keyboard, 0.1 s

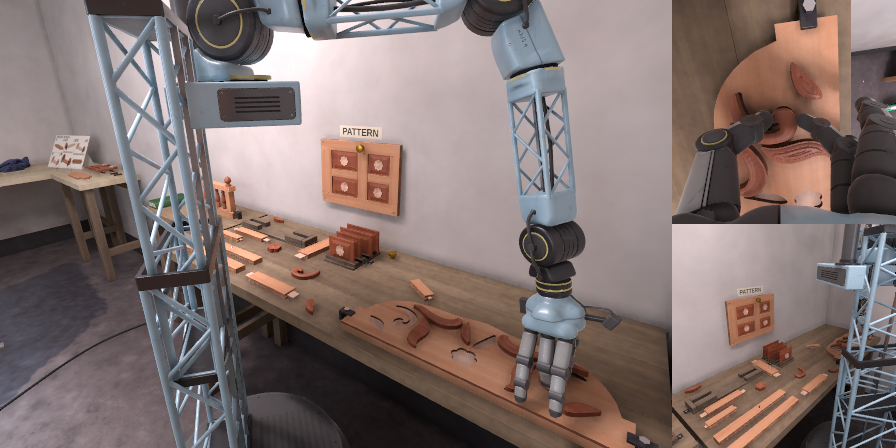R 439 544 565, 13 97 -19, -77 -2 -64, 31, tips 0 -27 176, 30 100 174, 0 27 178, -30 100 173. Camera 584, -1 35 94, 100 2 0

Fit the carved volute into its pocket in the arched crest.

> f3 x15
